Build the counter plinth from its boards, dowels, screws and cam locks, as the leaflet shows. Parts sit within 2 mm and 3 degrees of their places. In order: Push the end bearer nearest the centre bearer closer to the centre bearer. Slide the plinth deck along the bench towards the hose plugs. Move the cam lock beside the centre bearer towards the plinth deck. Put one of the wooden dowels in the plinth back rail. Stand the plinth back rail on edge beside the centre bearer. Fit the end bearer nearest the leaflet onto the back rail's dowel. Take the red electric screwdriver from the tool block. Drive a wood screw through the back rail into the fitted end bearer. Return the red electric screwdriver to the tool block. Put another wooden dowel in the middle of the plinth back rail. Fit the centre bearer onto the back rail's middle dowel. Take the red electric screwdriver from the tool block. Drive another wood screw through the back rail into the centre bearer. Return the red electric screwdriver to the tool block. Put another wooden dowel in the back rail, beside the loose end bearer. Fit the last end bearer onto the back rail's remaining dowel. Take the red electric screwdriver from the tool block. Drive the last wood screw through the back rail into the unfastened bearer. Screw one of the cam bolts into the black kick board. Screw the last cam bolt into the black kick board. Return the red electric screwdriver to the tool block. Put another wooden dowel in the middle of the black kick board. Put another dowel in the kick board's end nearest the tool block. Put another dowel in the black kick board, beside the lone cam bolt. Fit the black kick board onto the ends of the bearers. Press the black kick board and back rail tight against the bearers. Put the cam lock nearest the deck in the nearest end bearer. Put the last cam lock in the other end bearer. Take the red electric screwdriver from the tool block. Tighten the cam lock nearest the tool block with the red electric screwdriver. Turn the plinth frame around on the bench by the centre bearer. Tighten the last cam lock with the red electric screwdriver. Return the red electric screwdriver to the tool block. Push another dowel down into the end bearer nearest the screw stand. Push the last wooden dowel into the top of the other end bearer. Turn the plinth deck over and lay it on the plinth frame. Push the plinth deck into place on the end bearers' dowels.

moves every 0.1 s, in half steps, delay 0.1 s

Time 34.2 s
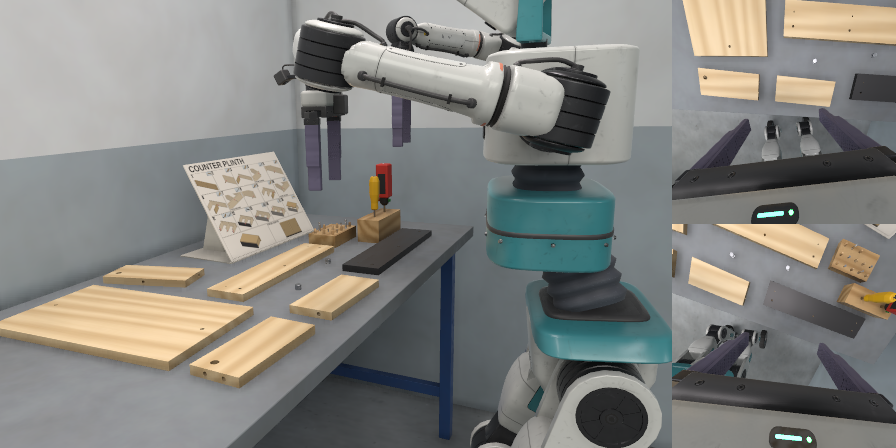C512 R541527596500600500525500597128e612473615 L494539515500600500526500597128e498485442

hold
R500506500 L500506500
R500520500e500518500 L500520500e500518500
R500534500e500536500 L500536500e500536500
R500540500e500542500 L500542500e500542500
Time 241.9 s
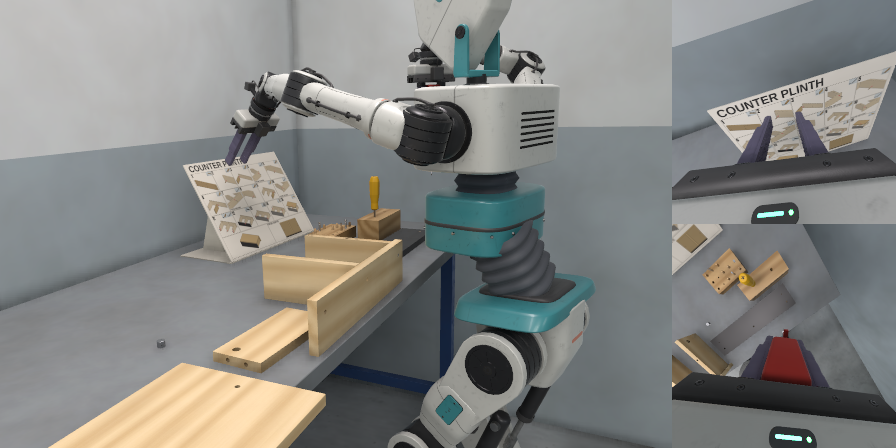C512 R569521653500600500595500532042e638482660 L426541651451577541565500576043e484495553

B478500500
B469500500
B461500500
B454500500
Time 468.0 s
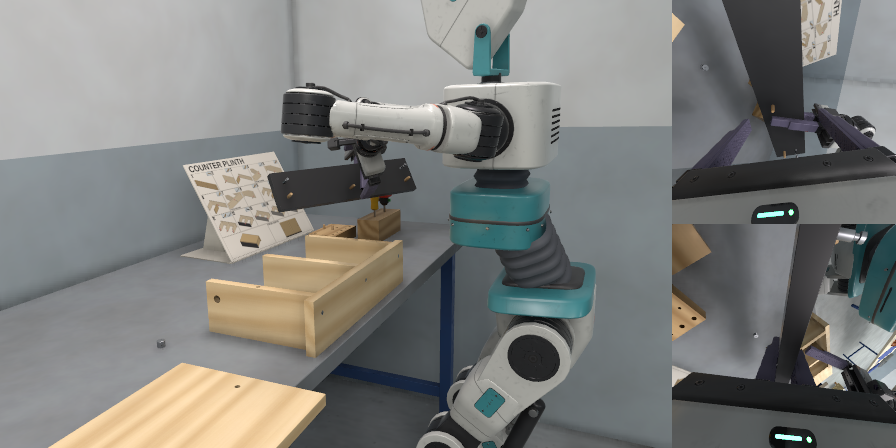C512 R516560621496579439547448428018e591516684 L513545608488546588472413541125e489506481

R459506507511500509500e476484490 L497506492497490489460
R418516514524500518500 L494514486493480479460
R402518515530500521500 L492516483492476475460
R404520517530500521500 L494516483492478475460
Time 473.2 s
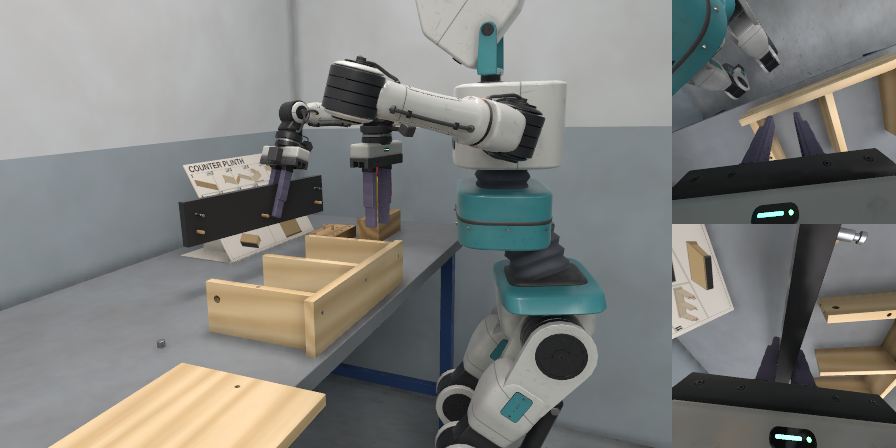C512 R456569582479593471579499439018e526509647 L522566536500600500441500419036e515497459

B500500559
B500500549
B500500537
R500496503 B500500523
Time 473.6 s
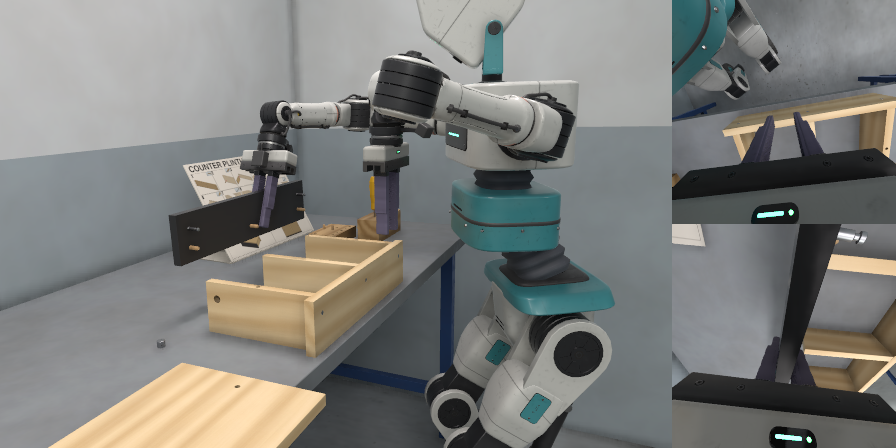C512 R453569559483593468588499452018e514509637 L525566524500600500454500411036e527497449

hold
R500496503 L500498503
R500496503
hold
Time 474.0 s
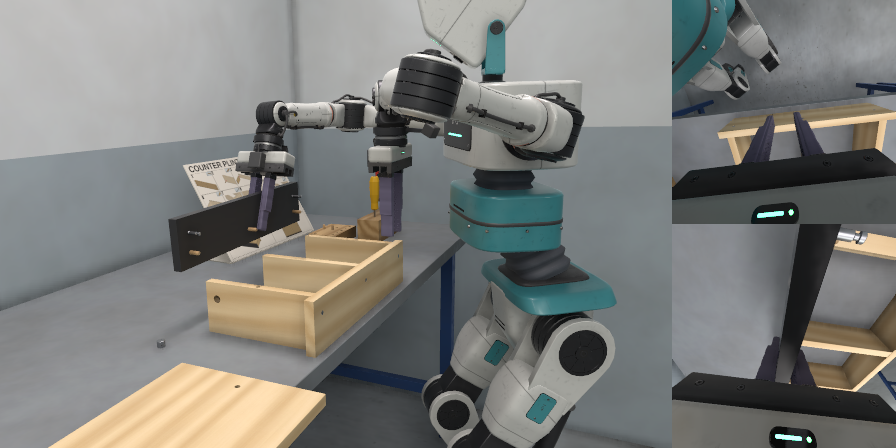C512 R453569553485593468590500456018e510509634 L527566521500600500458500409036e531497446

hold
R503528503500500500500 L501542501
R503558506 L500584503
R501570507 L500600503
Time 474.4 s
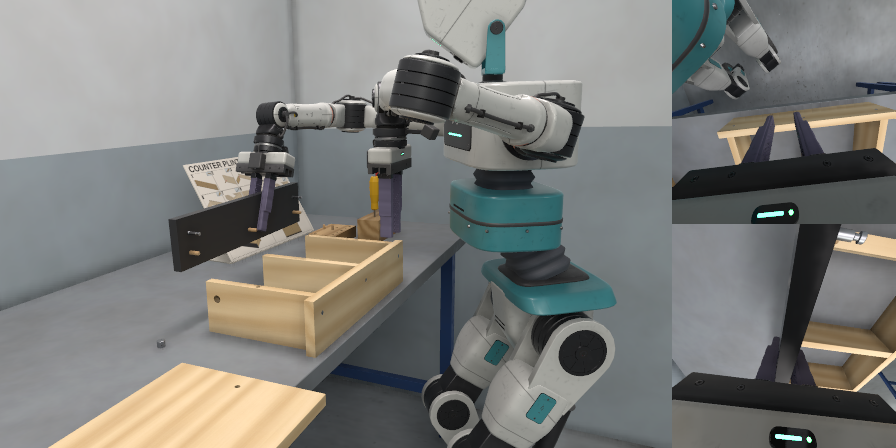C512 R453572553485593468590500456018e511510634 L527569521500600500458500409036e531498447

R500558506499502501500 L503596503
R501534504 L503596503
R501508501 L501590504501502501500e490546513
L501554501
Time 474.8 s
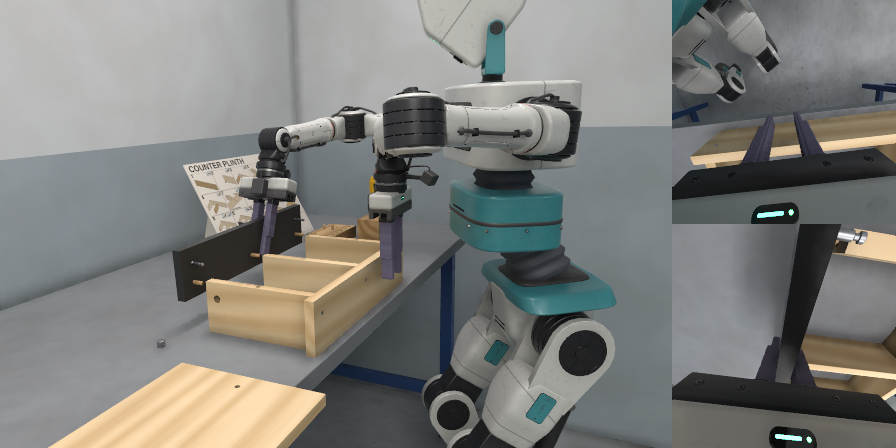C512 R454585555484594468589499455018e511517635 L527591522500600500458500409036e527511448

L500516500
hold
hold
hold
hold
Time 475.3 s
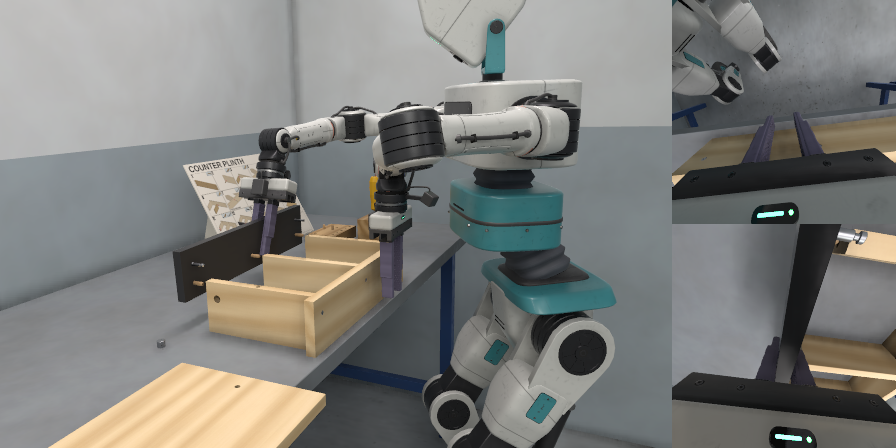C512 R454585555485594468589500455018e511516635 L527598522500600500457500410036e527514449

L500498500
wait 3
R501518499497500503500 L494514503
R500538497496498504500 L487528507
R500548500 L484530507
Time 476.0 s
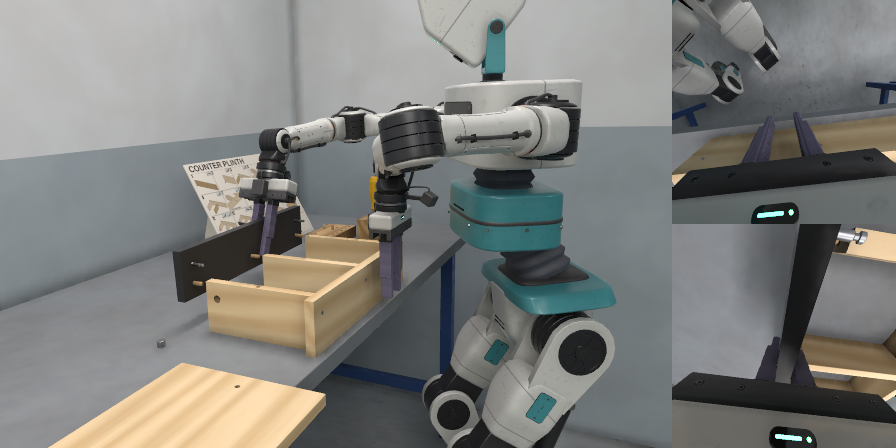C512 R454586554484593468589500455018e511517635 L526599522500600500457500410036e527515449

R500542500 L484524507
R501538499 L487512507
R500534500 L489504506
R500524500
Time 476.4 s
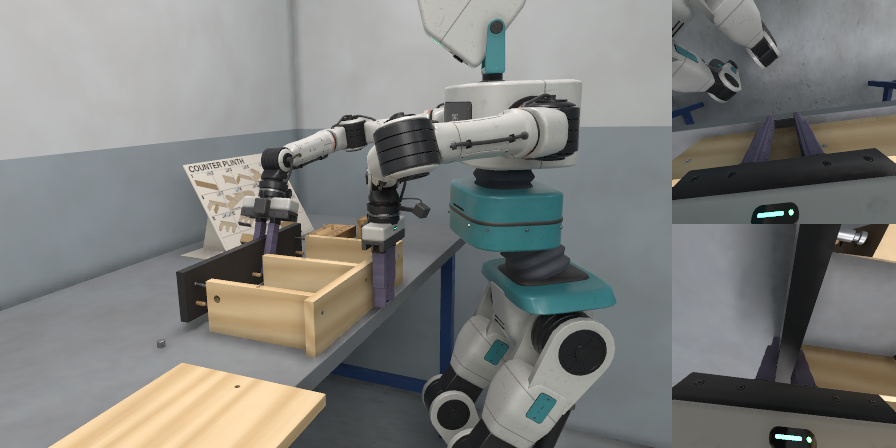C512 R454597554483593467590500456018e511522635 L523604524500600500457500410036e525518451

R500512500
R501508499
R500508500
R501506501
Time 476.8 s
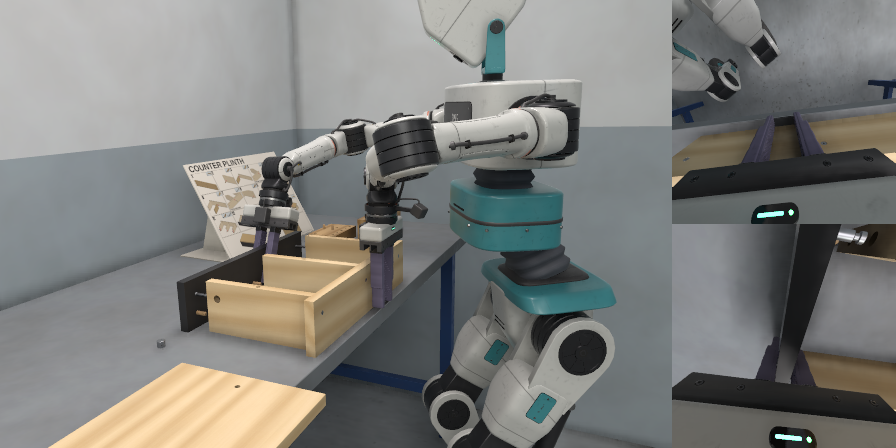C512 R453601554483593466590500456018e511525635 L522604524500600500457500410036e525518452

L500500500
hold
hold
R504506501501500501500
R507506501
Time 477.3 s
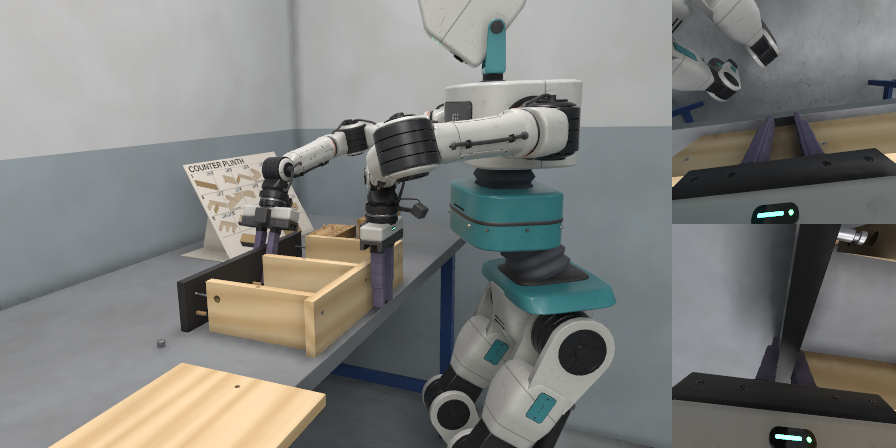C512 R453601554483593466590500456018e511525634 L522604524500600500457500410036e525518452

R510506499
R511506497500500500500
R513506496
R513506496
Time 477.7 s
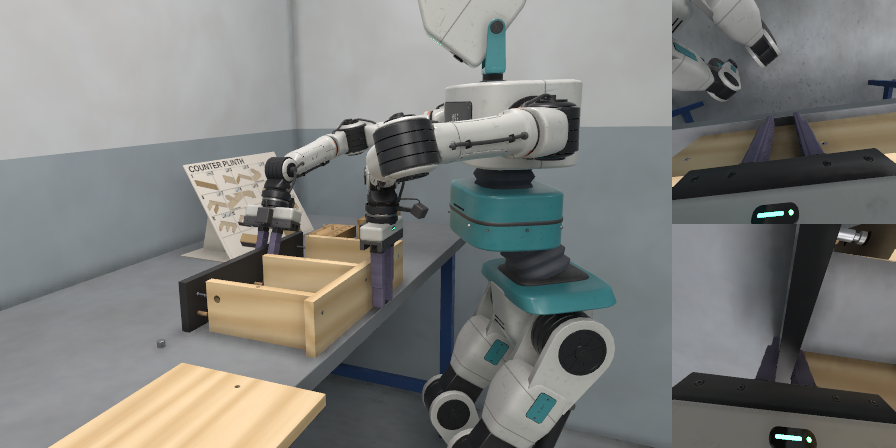C512 R455601554482593467589502455018e511525635 L522604524500600500457500410036e525518452

R513506496 L499500501
R511506497 L496500501
R511506497 L494500503
R511506497
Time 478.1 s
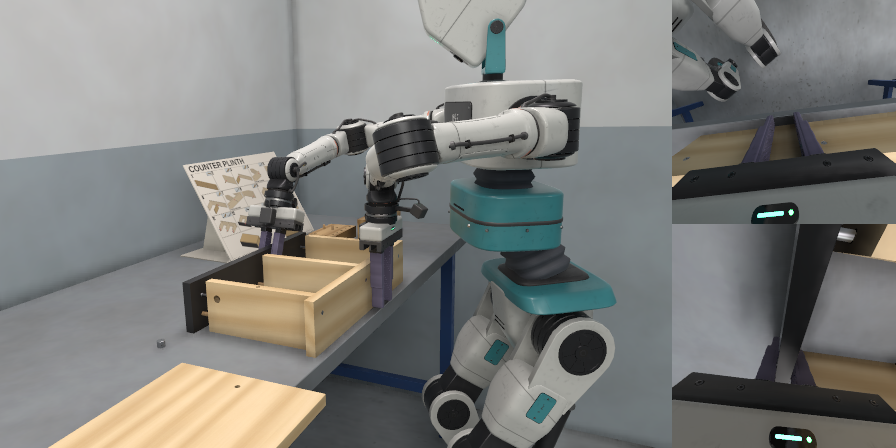C512 R457601553483593467590501456018e511525635 L522604524500600500457500410036e525518452

R514506497
R517506494
R517506494
hold
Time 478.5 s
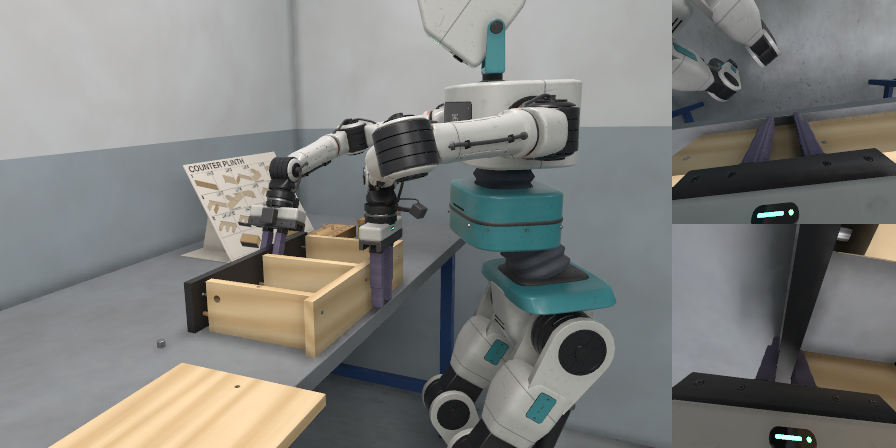C512 R457601553482593467589501455018e512524636 L522604524500600500456500410036e525518452

L494500503
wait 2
R517506492 L490500504
R521504490 L489500506
R523504489 L484500507
R524502487 L482500510
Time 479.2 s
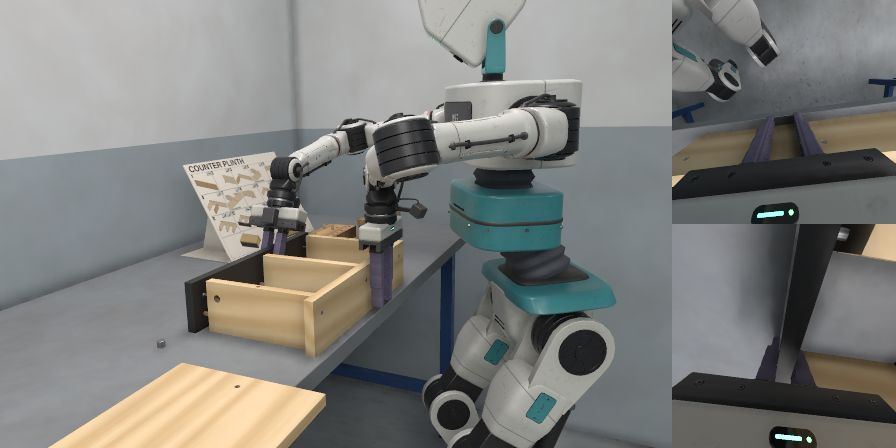C512 R458601553482593467589501455018e512524636 L522604524500600500456500410036e525518452

R528500486 L479500510
R530500485 L476500513
R531498483 L472500514
R533496479 L467500515
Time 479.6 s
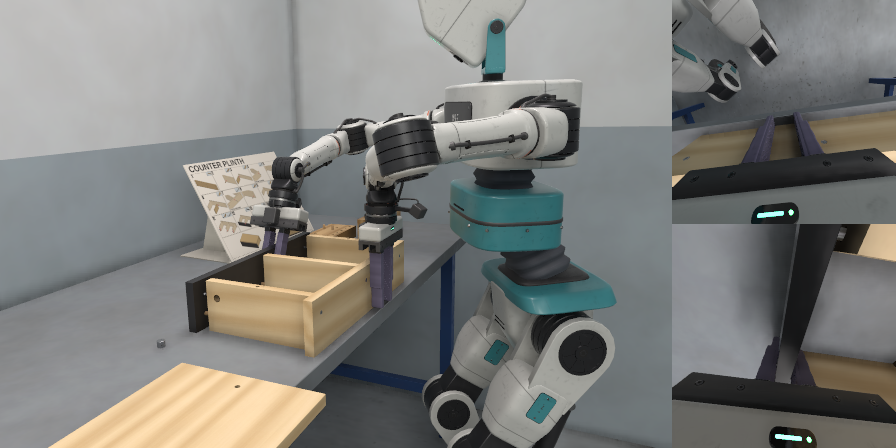C512 R459601553482593467589501454018e512524637 L522604524500600500455500411036e525518452

L465498515
L463498517
hold
hold
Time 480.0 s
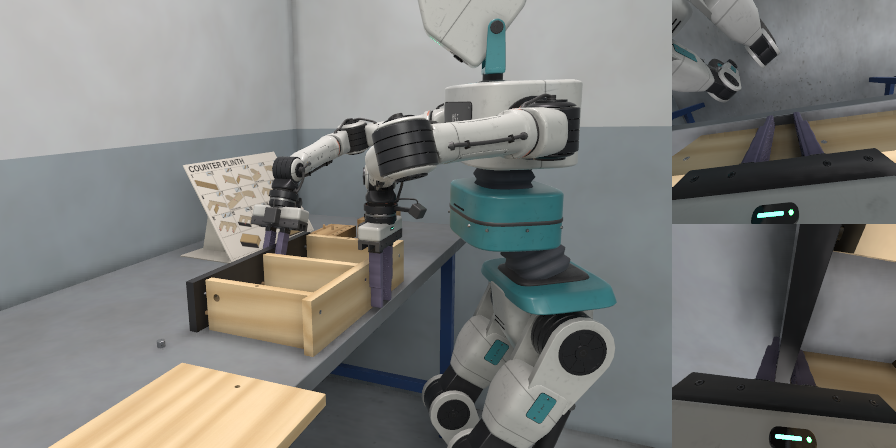C512 R459601553482593467589501454018e512524637 L521604525499600500455500411036e525518452

hold
R535498473 L463498514
R538498473 L460498514
R540498472 L459498515
R540498469 L458498517
R540498469
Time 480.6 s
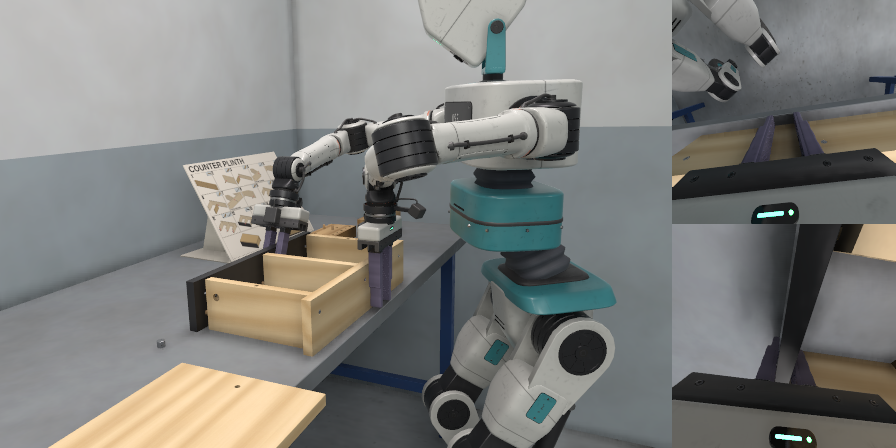C512 R459601553482593467589501454018e512524637 L521604525499600500455500411036e525518452

L456498515
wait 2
R535498473 L463498514
R531498477 L469498511
R526498480 L475498508
R521498485 L482498507
R517496489 L487498504
R510496493 L493498501
